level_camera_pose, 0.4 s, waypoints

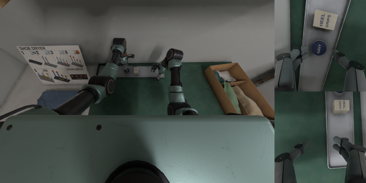R 131 617 418, -36 93 6, -1 -7 100, 70, tips 0 -44 145, 12 43 146, -12 43 147. L -94 644 509, 7 100 -2, 14 -3 -99, 62, tips 0 40 146, 12 -39 146, -12 -39 146. Base. Head 0 66. Camera 705, 0 91 41, 100 0 0
R533654354464593506499493600070t500500500i500500500m500500500 L476661377507600498514497401062t500500500i500500500m500500500 B500500500 E500500

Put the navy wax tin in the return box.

R530655359461592505500495600069i500499500 L477662378504600500501500400062m500501500 E500499
